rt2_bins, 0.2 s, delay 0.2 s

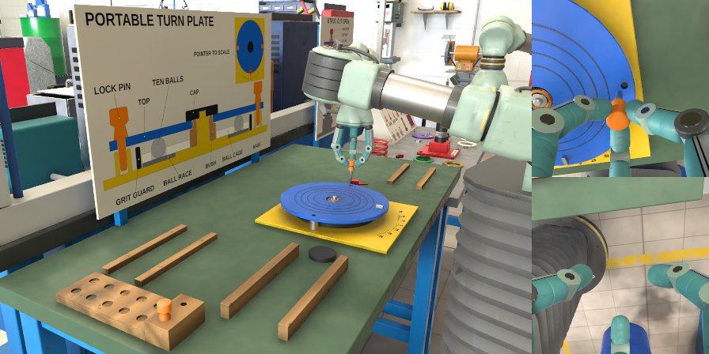R 342 -321 170, 0 0 -100, -38 -92 0, 54, tips 0 -35 147, 30 17 147, -30 17 147. L 505 63 110, 0 0 -100, 56 -83 0, 13, tips 0 13 146, 14 -8 146, -13 -8 146. Base. Camera -113 993 424, 67 -68 -31, -71 -70 1

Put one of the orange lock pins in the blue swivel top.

0 128 128 128 128 128 128 158 128 128 128 128 128 128 128 128 128 128 128 128 128 128 128 255 128 128 128 128 128 128 128 128 128 128 128 128
